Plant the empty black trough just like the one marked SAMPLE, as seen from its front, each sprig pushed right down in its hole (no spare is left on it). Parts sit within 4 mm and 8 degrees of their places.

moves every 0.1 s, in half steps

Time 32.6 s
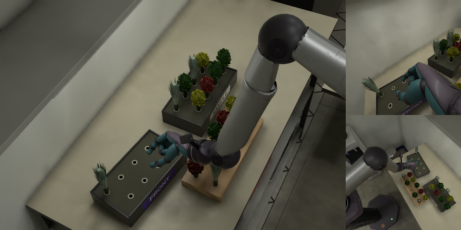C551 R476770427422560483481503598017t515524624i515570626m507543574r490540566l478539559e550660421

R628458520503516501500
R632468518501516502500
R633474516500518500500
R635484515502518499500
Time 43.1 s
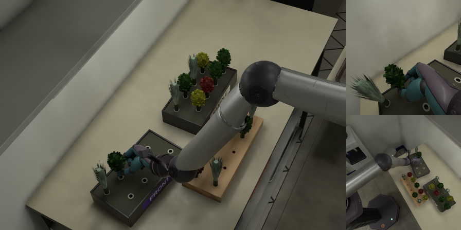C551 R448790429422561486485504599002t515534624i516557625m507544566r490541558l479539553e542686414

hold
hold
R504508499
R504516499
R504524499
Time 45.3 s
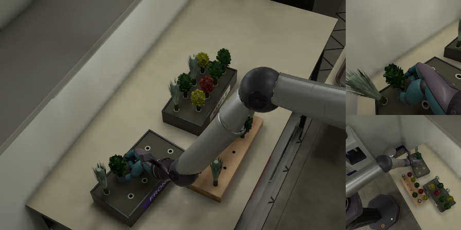C551 R448794429422561486485504599018t515524624i515569625m506545571r491540564l479539557e541690414

Rm500500502l500500502
Rr499500502l500500502
hold
Rm500499501
hold
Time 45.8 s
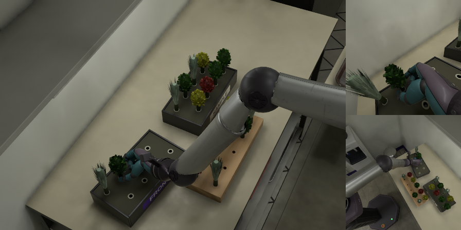C551 R448794429422561486485504599017t515524624i516569625m506544574r490540566l479539559e541690414

Rm500499501
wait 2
R516488502
R531476507
R547462509
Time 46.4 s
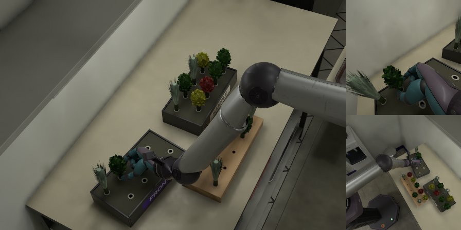C551 R451792430422561486485504599017t515524624i516569625m506543574r490540566l479539559e542687415

R561456512
R578448512
R594440514500502500500
R607436513
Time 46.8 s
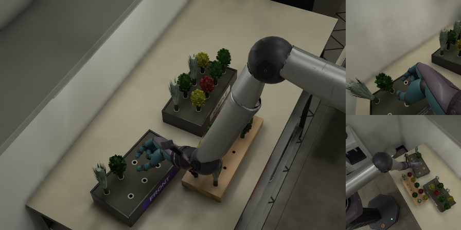C551 R465782432422561486486504599017t515524624i516569625m506543574r490540566l479539559e546674420

R614436511501504502500
R619440506503504501500
R620442504503504501500
R623448500503504501500
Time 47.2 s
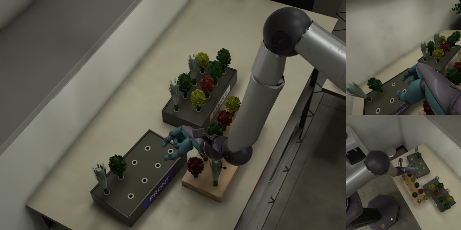C551 R483773433421561489488503599017t515524624i516569625m506543574r490540566l479539559e553660425

R626452497501506502500
R628460492501506502500
R628466486503506501500
R630480480
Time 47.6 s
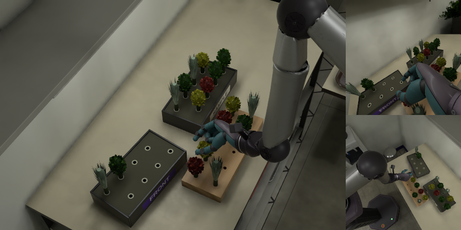C551 R505765432421561492491502600017t515524624i516569625m506543574r490540566l479539559e559652429

R628492475503504501500e502510510
R619514474501506502500e489540515
R603534472e479570517
R580560474500504500500e473602519
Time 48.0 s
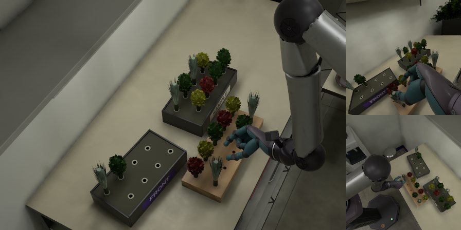C551 R528768426420560495494501600017t515524624i516569625m506543574r490540566l479539559e558657431

R558578477
R532590483503502501500
R514594486503502501500
R501580493
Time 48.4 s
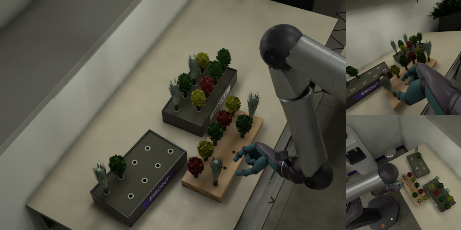C551 R533784423420560497496500600017t515524624i516569625m506543574r490540566l479539559e553678433

R499560496500502500500
R497532499
hold
hold
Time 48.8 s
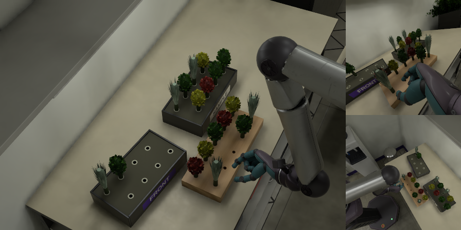C551 R533789423420560497496500600017t515524624i516569625m506543574r490540566l479539559e552686433

hold
R487510499
R469524497
R451538496
R445542496
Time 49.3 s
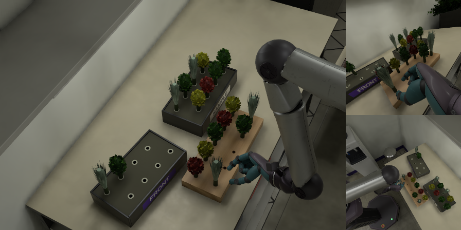C551 R529792423420560497496500600017t515524624i516569625m506543574r490540566l479539559e551688431

R450536498
R462528498
R476518499
R485512500
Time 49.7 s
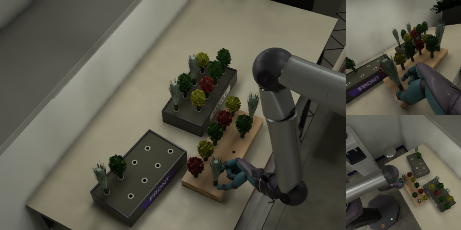C551 R520799422420560497496500600017t515524624i516569625m506543574r490540566l479539559e550692429

hold
hold
hold
Rt500505500i499495500
hold
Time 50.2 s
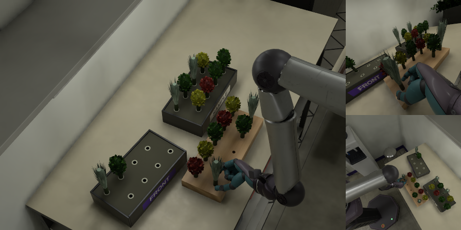C551 R519800422420560497496500600017t515524624i515569625m506543574r490540566l479539559e550692429

Ri500495500
Rt500504500i501494500
Rt500504500i501494500
Rt500504500i500494500
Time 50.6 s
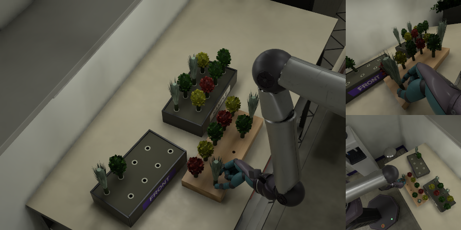C551 R519800422420560497496500600007t515531624i516561626m506543574r490540566l479539559e550692429

Rt500504500i500494500
Rt500504500i500498500
Rt500504500i500500499
Rt500503499i501494498r500500499
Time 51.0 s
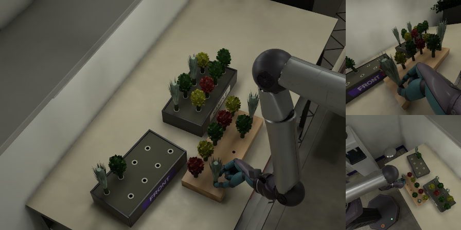C551 R519800423420560497496500600003t515534625i516559626m506543574r490540566l479539559e550692429

R500500500t501507498i502489497m500500497r500500497l500501498
Rt501507497i502488497l501500497
Rt501508498m500500497r500500497l501501497
Rm500500497r500500497l501501498
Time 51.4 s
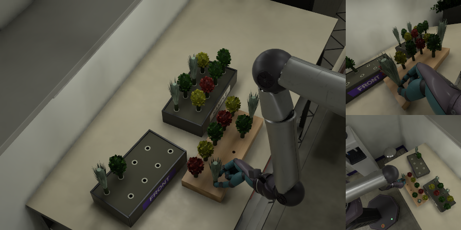C551 R519800423420560497496500600001t515534624i516557626m506543571r490540563l479539557e550692429

Rt500508498m500500497r500500497l501501498
Rm500500497r500500497l500500498
hold
Rm500500497r500501497l500500498
Rl501499500
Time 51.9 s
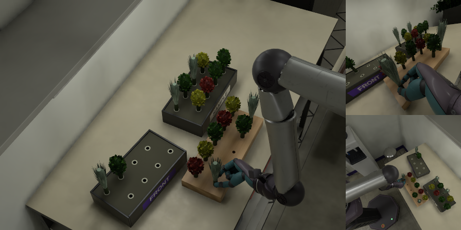C551 R519800423420560497496500600001t515534624i516558626m506544567r490540560l478540554e550692429

Rt501508497i501491497l501499500
Rr500500499
hold
hold
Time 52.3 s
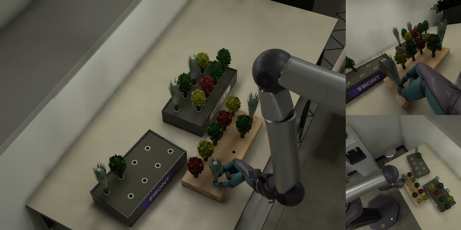C551 R519800423420560497496500600001t515534624i516558626m506544566r490541558l479539554e550692429

hold
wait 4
R501484497
R501468497
R502454499
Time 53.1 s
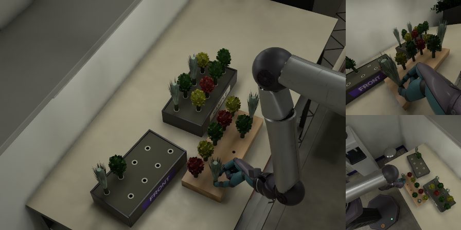C551 R519798422420560497496500600001t514535624i516558626m506544566r490540558l479539553e550690429

R503444501
R501428504
R497410508500498500500
R483400517500496500500
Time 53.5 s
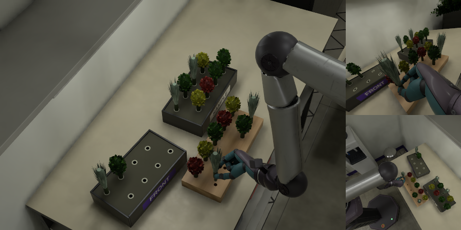C551 R519786423420560497496500600001t515534624i516558626m506544566r490540558l479539553e551678430

R467400530500496500500
R443420546500496500500
R423444556500494500500
R407472563501494502500
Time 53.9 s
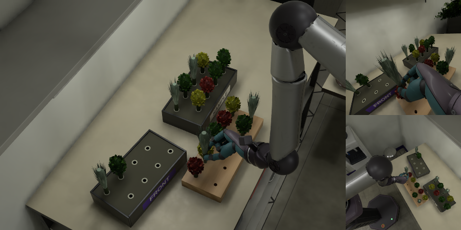C551 R509771430421561495493500600001t515534624i516558626m506544566r490540558l479539553e557659431

R399490566500494500500
R393504562500494500500
R391512556500494500500
R387520545500494500500
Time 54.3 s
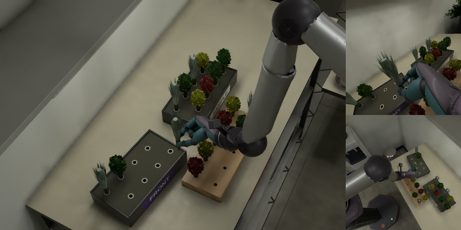C551 R490771441421560492490500599001t515534624i516558626m506544566r490540558l479539553e558659431

R386522537500494500500
R389522523
R399520512
R422516503500498500500
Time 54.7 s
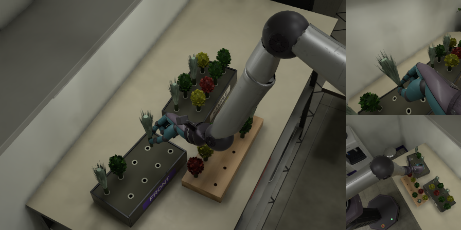C551 R472775446421560490487500599001t515534624i516558626m506544566r490540558l479539553e553667429

R445510498
R473506498
R490500497
hold
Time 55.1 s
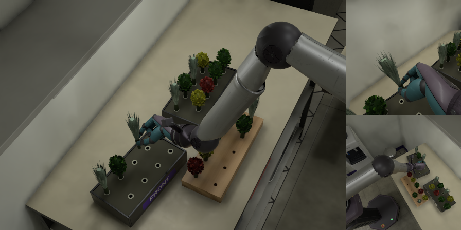C551 R463777446421560489486500599001t515534624i516558626m506544566r490540558l479539553e550670427

hold
R492510490
R484522481499500503500
R477534475497500503500
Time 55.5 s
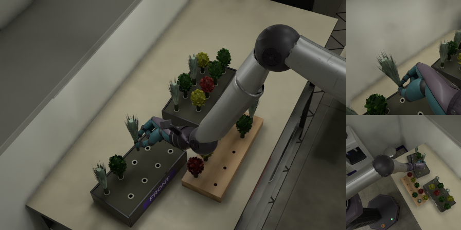C551 R461778445421560489486500599001t515534624i516558626m506544566r490540558l479539553e549672426

R478538478495500504500
R487536484
R494532491
R500526496
